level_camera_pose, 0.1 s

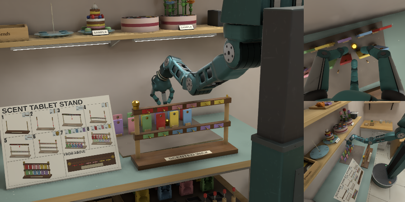R 47 537 1801, 10 94 32, 91 3 -40, 38, tips 0 -27 152, 24 14 152, -24 14 153. Base. Camera 667, -1 28 96, 100 3 0
R512634700510594532591503460038t500500500i500500500m500500500 B500500500

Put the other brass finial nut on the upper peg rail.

R514638703504594534591511460038i500501500
